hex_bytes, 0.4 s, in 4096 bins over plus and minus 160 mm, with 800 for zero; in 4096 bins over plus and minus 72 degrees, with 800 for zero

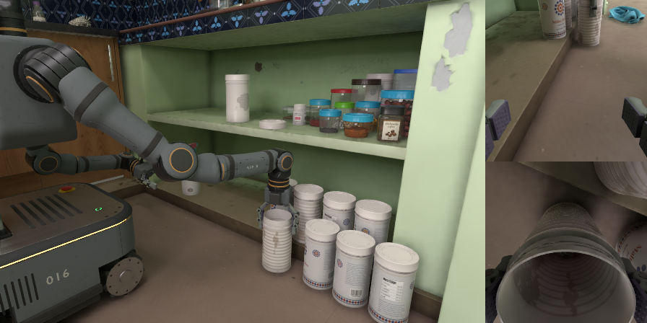R 110 465 862, 0 100 0, 93 0 -36, 92. L -323 417 1179, 86 29 -41, -44 4 -90, 106. Camera 599, 0 27 96, 100 0 0

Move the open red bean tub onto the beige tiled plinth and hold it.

7FF804629800800800382800800800800800800000
